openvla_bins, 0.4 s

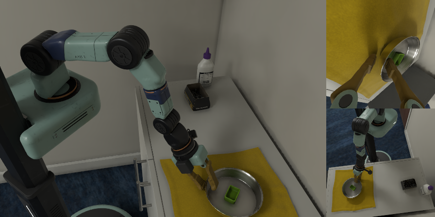R 121 206 747, 50 79 36, 75 -18 -64, 24. Camera 679, 0 -76 -65

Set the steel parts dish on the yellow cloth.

111 90 106 128 128 128 153
